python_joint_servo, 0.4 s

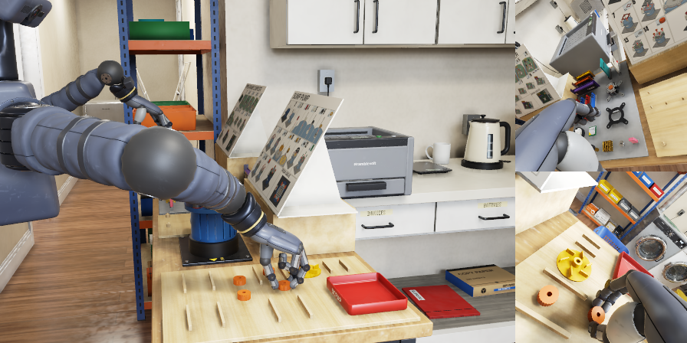R joints 90 75 -115 122 34 -62 88, 486 -362 24, 4 -2 -100, 93 -36 4, 19, tips 15 31 125, 24 64 125, 6 64 125, -11 43 56, -22 42 51. L joints 66 71 -41 126 70 -91 47, 471 305 240, 0 0 -100, -100 0 0, 96, tips 15 12 123, 21 -106 124, 4 -106 125, -13 -107 122, -28 -104 102. Torso joints 634. Base. Camera -62 -1149 446, 52 83 -20, 85 -53 -1
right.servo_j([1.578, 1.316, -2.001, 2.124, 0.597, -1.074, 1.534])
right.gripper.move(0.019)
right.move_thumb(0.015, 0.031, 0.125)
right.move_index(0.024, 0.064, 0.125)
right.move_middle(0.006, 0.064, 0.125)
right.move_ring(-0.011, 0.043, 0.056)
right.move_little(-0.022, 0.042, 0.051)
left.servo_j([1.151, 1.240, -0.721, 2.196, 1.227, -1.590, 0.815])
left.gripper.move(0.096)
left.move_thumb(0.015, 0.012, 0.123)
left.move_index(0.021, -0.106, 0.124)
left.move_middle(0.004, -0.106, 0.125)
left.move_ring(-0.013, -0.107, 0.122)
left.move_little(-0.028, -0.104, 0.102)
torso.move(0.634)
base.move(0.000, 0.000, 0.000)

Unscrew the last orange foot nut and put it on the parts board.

right.servo_j([1.626, 1.343, -1.958, 2.153, 0.675, -1.120, 1.466])
right.gripper.move(0.028)
right.move_thumb(0.015, 0.025, 0.125)
right.move_index(0.024, 0.069, 0.125)
right.move_middle(0.006, 0.070, 0.125)
right.move_little(-0.021, 0.042, 0.052)
left.servo_j([1.152, 1.238, -0.722, 2.195, 1.226, -1.591, 0.815])
